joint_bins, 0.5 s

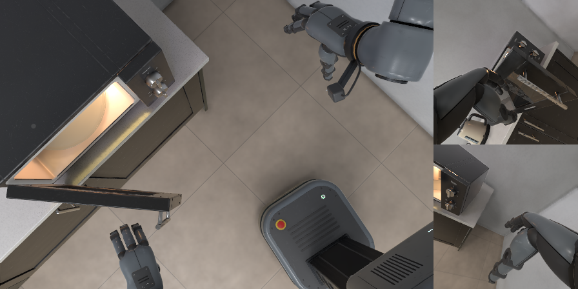R joints 91 49 -48 86 -113 97 -129, 585 -33 308, 0 0 -100, 100 0 0, 96, tips 17 -13 122, 29 106 124, 6 107 125, -18 107 121. L joints -19 43 41 137 57 -68 -12, 451 479 167, 42 19 -88, -89 25 -37, 51, tips 17 -13 124, 27 -80 125, 6 -82 125, -16 -83 121. Torso joints 704. Camera 470 253 978, 9 -5 -99, -54 -84 0

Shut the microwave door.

128 128 128 128 128 128 128 255 128 128 128 128 128 128 128 128 128 128 128 128 139 120 100 124 107 152 128 148 128 128 128 128 127 128 128 128 128 128 128 128 128
